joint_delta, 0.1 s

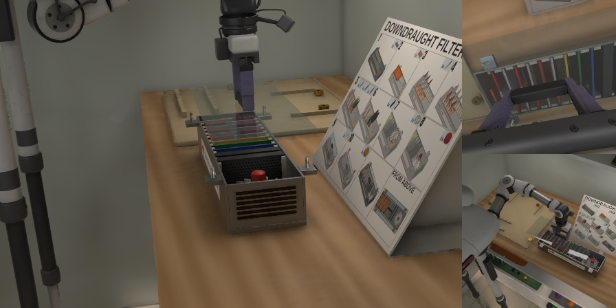R joints -15 108 91 111 74 83 -95, 587 -304 937, 1 0 -100, 0 -100 0, 80. Torso joints 604. Base. Camera 393 -1544 1232, 12 94 -30, 99 -15 -6

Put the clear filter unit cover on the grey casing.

R598497517434497500471490 B500500500
